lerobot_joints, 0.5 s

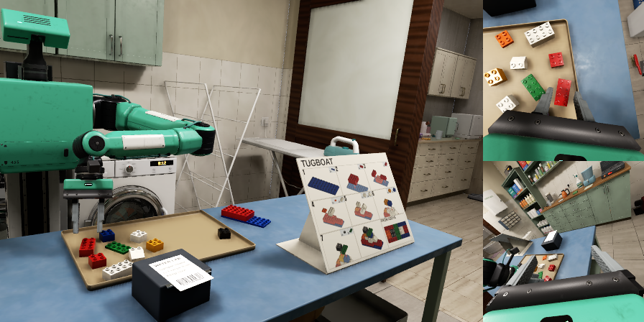R joints 41 65 -38 136 36 -44 -116, 569 -210 227, 83 48 -27, 39 -86 -33, 110. L joints 83 28 -89 111 -116 81 64, 571 32 64, 34 -12 -93, -35 -94 0, 43. Torso joints 585. Base. Camera 1438 -189 431, -77 61 -20, 61 79 8
{"right_j1.pos": 40.9, "right_j2.pos": 65.2, "right_j3.pos": -38.0, "right_j4.pos": 135.7, "right_j5.pos": 36.4, "right_j6.pos": -44.0, "right_j7.pos": -116.2, "right_grip.pos": 100, "left_j1.pos": 82.8, "left_j2.pos": 28.4, "left_j3.pos": -88.5, "left_j4.pos": 110.9, "left_j5.pos": -115.6, "left_j6.pos": 80.8, "left_j7.pos": 63.6, "left_grip.pos": 39, "t1.pos": 584.5, "forward.pos": 0.0, "left.pos": 0.0, "turn_left.pos": 0.0}

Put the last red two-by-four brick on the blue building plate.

{"right_j1.pos": 40.9, "right_j2.pos": 65.2, "right_j3.pos": -38.0, "right_j4.pos": 135.7, "right_j5.pos": 36.4, "right_j6.pos": -43.9, "right_j7.pos": -116.2, "right_grip.pos": 100, "left_j1.pos": 80.8, "left_j2.pos": 28.2, "left_j3.pos": -89.7, "left_j4.pos": 110.3, "left_j5.pos": -118.1, "left_j6.pos": 79.4, "left_j7.pos": 63.8, "left_grip.pos": 39, "t1.pos": 584.5, "forward.pos": -0.1, "left.pos": 0.0, "turn_left.pos": 0.0}
